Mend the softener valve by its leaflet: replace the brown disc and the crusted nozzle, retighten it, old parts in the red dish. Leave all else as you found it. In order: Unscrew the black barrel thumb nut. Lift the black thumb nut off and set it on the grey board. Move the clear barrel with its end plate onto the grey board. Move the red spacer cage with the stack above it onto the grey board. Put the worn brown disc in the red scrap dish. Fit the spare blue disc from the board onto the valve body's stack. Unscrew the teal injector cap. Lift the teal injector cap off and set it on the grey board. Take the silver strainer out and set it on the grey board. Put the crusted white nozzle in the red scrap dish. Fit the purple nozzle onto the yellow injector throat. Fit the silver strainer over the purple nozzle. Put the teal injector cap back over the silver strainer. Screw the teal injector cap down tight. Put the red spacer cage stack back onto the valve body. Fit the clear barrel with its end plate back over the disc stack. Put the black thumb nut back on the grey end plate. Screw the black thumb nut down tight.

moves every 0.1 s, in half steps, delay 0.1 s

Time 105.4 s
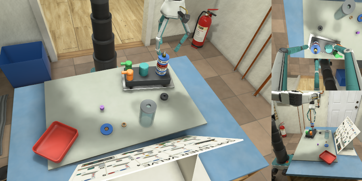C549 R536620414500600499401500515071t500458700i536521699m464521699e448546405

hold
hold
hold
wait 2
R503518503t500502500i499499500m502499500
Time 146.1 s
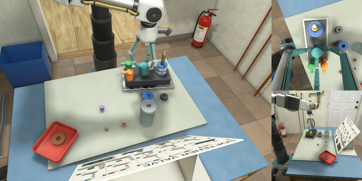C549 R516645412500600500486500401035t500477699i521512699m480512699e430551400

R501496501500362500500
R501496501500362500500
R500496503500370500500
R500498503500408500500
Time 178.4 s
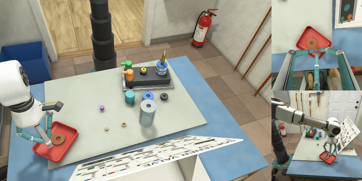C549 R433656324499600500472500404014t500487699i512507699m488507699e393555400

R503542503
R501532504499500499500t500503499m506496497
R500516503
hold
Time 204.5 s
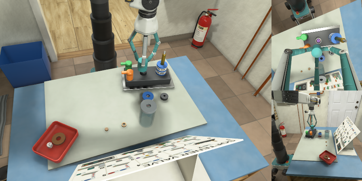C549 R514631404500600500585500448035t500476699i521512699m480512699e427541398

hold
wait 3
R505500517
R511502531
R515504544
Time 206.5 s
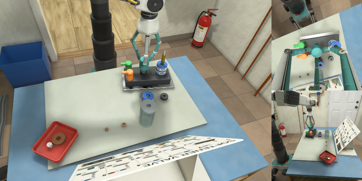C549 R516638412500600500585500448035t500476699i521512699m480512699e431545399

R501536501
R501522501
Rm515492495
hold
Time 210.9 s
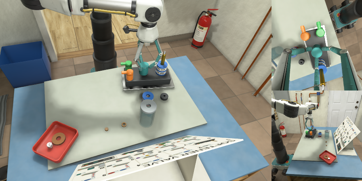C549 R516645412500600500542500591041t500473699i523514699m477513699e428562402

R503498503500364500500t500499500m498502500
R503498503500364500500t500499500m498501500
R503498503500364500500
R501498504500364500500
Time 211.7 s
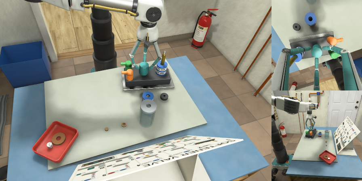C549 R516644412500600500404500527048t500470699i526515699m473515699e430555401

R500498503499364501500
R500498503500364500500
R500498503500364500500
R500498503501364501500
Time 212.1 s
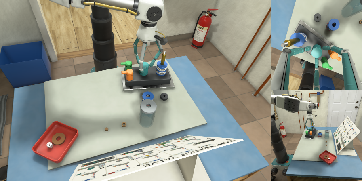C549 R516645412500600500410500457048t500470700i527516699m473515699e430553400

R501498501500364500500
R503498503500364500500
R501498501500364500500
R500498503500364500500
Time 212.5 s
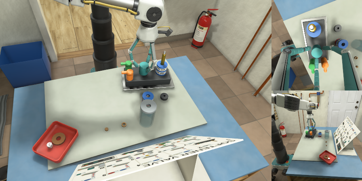C549 R516645412500600500470500405048t500470700i527516699m473515699e431551400

R501498501500364500500
R501498501499364501500
R501498501499364501500
R501498504499372501500
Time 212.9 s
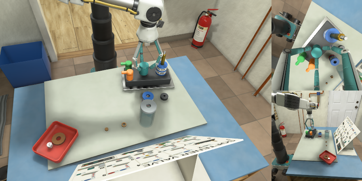C549 R516644412500600499549499413048t500470700i527516699m473515699e431549400

R501498504501410501500
R500498503501454501500
R501498501
hold
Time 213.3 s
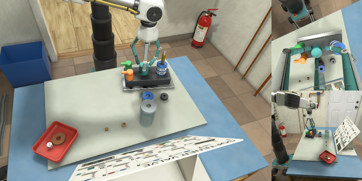C549 R516644412500600500585500447048t500470700i527516699m473515699e431548400

hold
Rt500504500i498499500m503499500
Rt500506500i496498500m504498500
Rt500506500m504498500
R500498503500510500500t500504500i496498500m504498500
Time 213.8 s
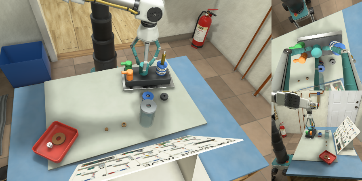C549 R516644412500600500585500447040t500474700i523514699m477513699e432548400

R501498501499548499500t500501499i496498500
R501500501499590499500t500507498i493496498m508495498
R503500503500622500500t500514496i486492496m514491495
R501498504500632500500t500519495i481489493m519487493e497502500
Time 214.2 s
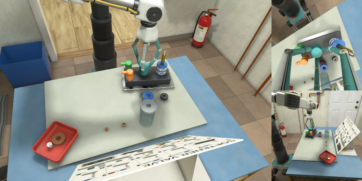C549 R516645412500600500555500417036t500476699i521512699m480513699e431549400

R503498503500636500500
R503498503500636500500t500517495
R501498501500636500500t500515495i482490494m517487494
R501498501499636499500i483490494
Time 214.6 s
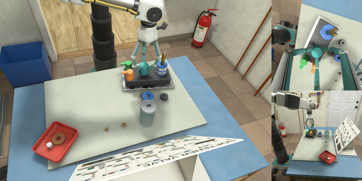C549 R516645412500600500487500401034t500477699i520512699m480513699e431550400

R501498501497636500500
R501498501500636500500
R501498501500636500500t500516495i482489493m518487493
R501498501500638500500
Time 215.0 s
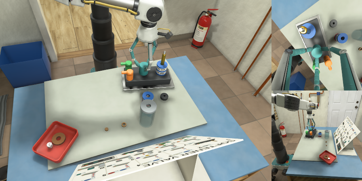C549 R516645412500600500419500442034t500477699i520512699m480513699e430552400

R500498503500638500500
R500498503500636500500
R500498503500636500500
R500498503499636501500
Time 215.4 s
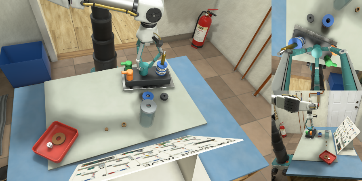C549 R516645412500600500405500530034t500477699i520512699m480512699e430555401

R501498504499636501500
R501498504499636501500t500516496m517486493
R501498504499636499500
R501498501499636499500
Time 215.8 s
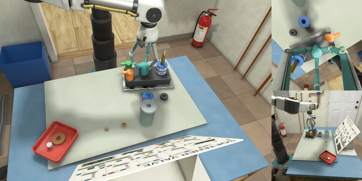C549 R516645412500600500457500590034t500477699i521512699m480512699e429558401

R501498501500636500500
R501498501500636500500
R503498503500636500500
R500498503500630500500
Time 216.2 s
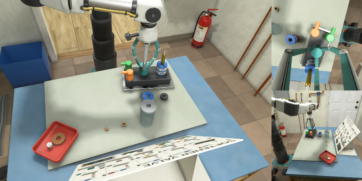C549 R516645412500600500527500596034t500477699i521512699m480512699e428561402

R500498503500592500500
hold
hold
hold
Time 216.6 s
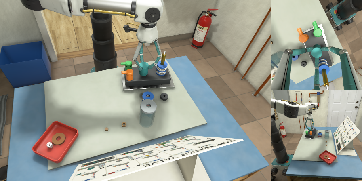C549 R516645412500600500570500572034t500477699i520512698m480512699e428563403

Rm517485493
Rt500512497i486492496m513489495
Rt500504499i495497499m504496499
Rt500499500i501500500m500501500
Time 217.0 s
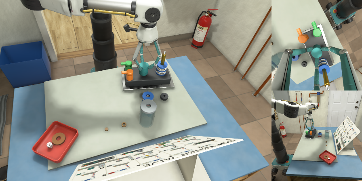C549 R516645412500600500570500572037t500475699i522513699m478513699e428563403

R503498503500498500500t500499500i501500500m499501500
R503498503500490500500t500498500i502501500m499501500
R503498503500452500500t500498500i502501500m498501500
R501498501499410501500t500496500i503502500m497502500
R501498501499380501500t500497500i502501500
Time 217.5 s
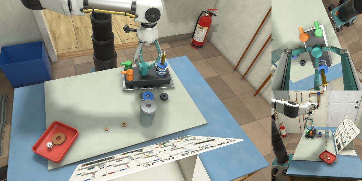C549 R516645412500600500542500591044t500472699i524514699m476515699e428562402

R501498501500368500500m498501500
R501498504500364500500t500499500i501500500
R500498503500364500500t500499500i501501500m499500500
R500498503500364500500
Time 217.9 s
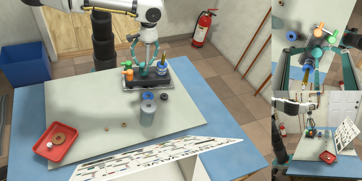C549 R516645412500600500463500593047t500470699i525515699m474515699e429559401

R503496503500364500500i501501500
R503498503500364500500m499500500
R503498503500364500500
R500498503500364500500
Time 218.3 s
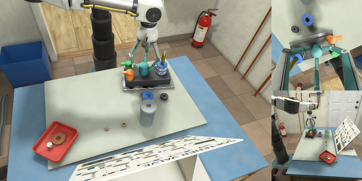C549 R516645412500600500407500537048t500470699i526515699m474515699e430556401

R500498503499364501500
R500498503500364500500
R503498503500364500500
R501498501500364500500
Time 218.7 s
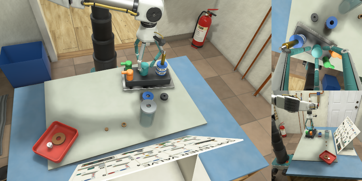C549 R516645412500600500406500466048t500470699i526516699m474515699e430553400

R501498501500364500500
R501498501500364500500
R500498503500364500500
R500498503500364500500
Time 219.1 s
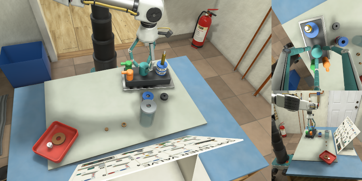C549 R516645412500600500470500405048t500470699i526516699m474515699e431551400

R500498503499364501500
R501498501499364501500
R503498503500364500500
R501498501501364501500
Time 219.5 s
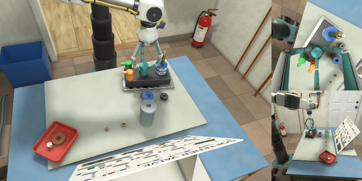C549 R516645412500600499540500409048t500470699i526516699m474515699e431549400

R500498503501372501500
R500498503500410500500
R503498503500454500500
hold
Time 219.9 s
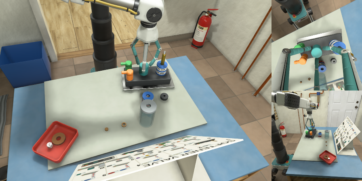C549 R516645412500600500585500447048t500470699i526516699m474515699e431549400

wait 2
Rt500502500i499499500m502499500
Rt500504500i497498500m504498500
R500498503500502500500t500504500
R500498503500510500500t500504500i497498500m504498500
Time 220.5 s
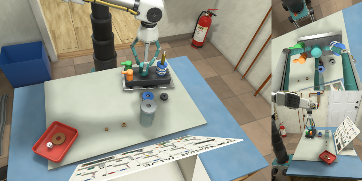C549 R516645412500600500585500447043t500473699i524514699m476514699e432549400

R500498503500548500500t500504500i497498500m504498500
R501500501499590501500t500499500i497498500m499500500
R501500501499620501500t500505499i494496499m507495498
R503500503499632499500t500510497i488493496m513492496
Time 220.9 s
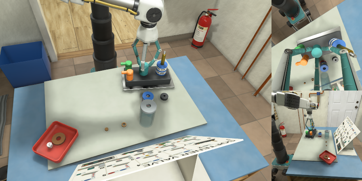C549 R516645412499600500563500422039t500474699i522512699m478513699e432549400

R500498503499636499500t500510497i488495496m512493496e494504500
R500498503499636499500t500511497i487495496m513492496
R501498501500636500500
R503498503500636500500i486494496m512491496
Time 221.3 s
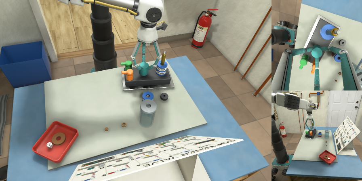C549 R516645412500600500477500403035t500476699i521511699m479513699e431550400

R501498501500638500500t500509498
R501498501500636500500
R500498503500636500500
R500498503499636499500
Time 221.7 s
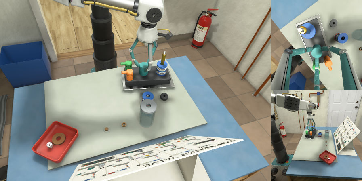C549 R516645412500600500413500450035t500476699i521511699m479513699e430553400

R500498503499636499500
R501498504499636501500
R503498503500636500500
R503498503500636500500
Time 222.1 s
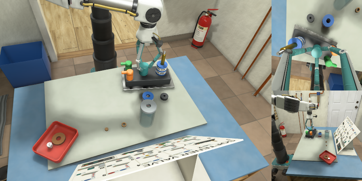C549 R516645412500600500402500520035t500476699i521511699m479512699e430555401

R500498503500638500500
R501498504500636500500t500510497i486494495m514491495
R503498503500636500500t500510497i487495496m513492496
R503498503500636500500e497512503
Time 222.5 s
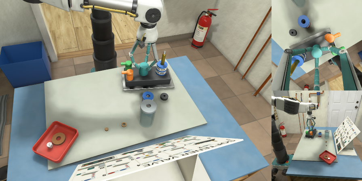C549 R516645412500600500448500585035t500476699i521511699m479513699e429558401

R501498504500636500500t500509498i486494496m512491496
R501498504500636500500
R501498504499636501500
R503498503499630501500
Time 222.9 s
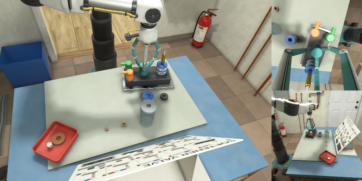C549 R516645412500600500527500596035t500476699i521511699m479512699e429561402

R503498503500592500500
hold
hold
Ri487495496m513492496
